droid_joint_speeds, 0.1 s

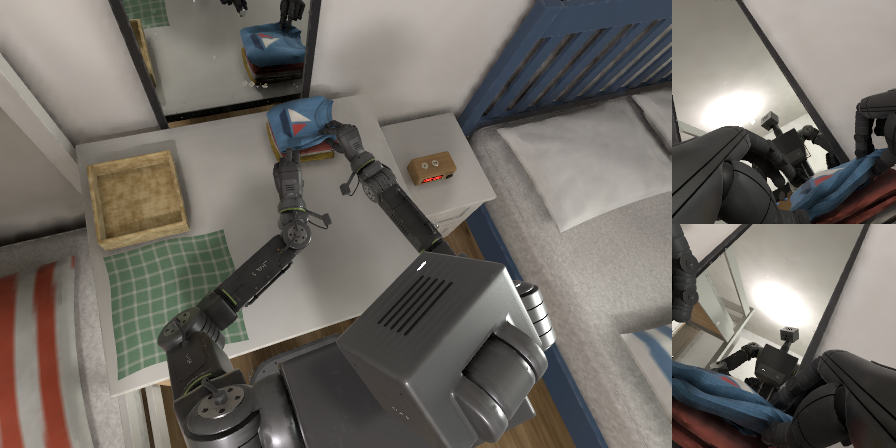R joints 16 22 -22 83 20 6 16, 648 -164 887, 79 37 -50, 53 1 85, 4, tips 12 26 106, 22 43 106, 3 44 107, -9 36 47, -18 35 43. L joints 33 14 -69 88 -64 -50 108, 581 -59 900, 81 -32 -50, -53 -1 -85, 28, tips 13 -19 105, 20 -60 105, 5 -60 105, -8 -34 55, -18 -32 50. Torso joints 724. Base. Camera 99 155 1748, 32 -27 -91, -36 -92 15

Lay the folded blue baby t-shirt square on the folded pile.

[0.00, 0.00, 0.01, 0.02, 0.00, -0.02, 0.00, 0.79, -0.009, -0.087, 0.009, 0.008, 0.086, 0.012, -0.003, 0.097, 0.010, 0.000, 0.010, 0.022, 0.000, -0.010, 0.021, 0.00, 0.00, 0.00, 0.00, 0.00, 0.00, 0.00, 0.65, 0.000, 0.000, 0.000, 0.000, 0.000, 0.000, 0.000, 0.000, 0.000, 0.000, 0.000, 0.000, 0.000, 0.000, 0.000, 0.000, 0.000, 0.000, 0.00]
